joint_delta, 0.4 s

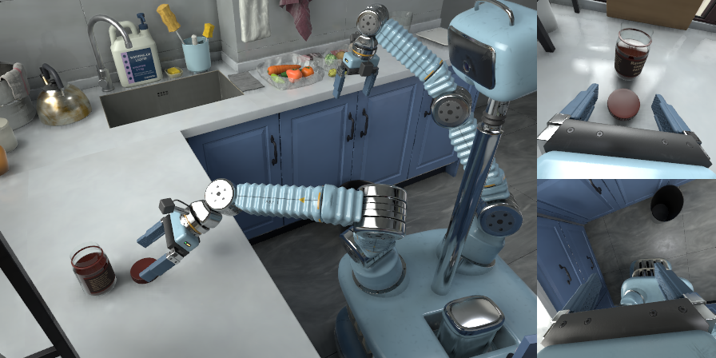R joints -56 42 -8 30 -10 112 -140, 414 120 161, 15 13 -98, 11 -99 -12, 94. L joints 14 -36 -46 106 -87 41 -117, 11 764 46, -6 86 -50, 100 7 0, 94. Torso joints 247. Camera -644 609 695, 79 -16 -60, -23 -97 -5

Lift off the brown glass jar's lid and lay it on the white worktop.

R500501500499500500500500 L529472600464573584416500
